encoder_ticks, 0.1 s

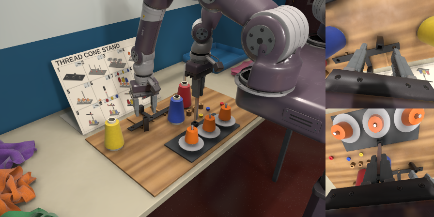R joints -39 29 44 84 0 23 38, 356 47 179, 0 0 -100, -1 100 0, 9. L joints -1 62 14 83 0 21 -24, 493 179 100, 0 0 -100, 42 91 0, 55. Torso joints 861. Base. Camera -178 746 656, 61 -59 -53, -70 -71 0
1608,2374,2547,3006,2050,2315,2477,9,2032,2751,2208,2995,2047,2289,1780,55,861,0,0,2048

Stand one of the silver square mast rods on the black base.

1609,2374,2547,3006,2050,2315,2477,0,2032,2753,2208,2993,2048,2289,1779,35,861,0,0,2048
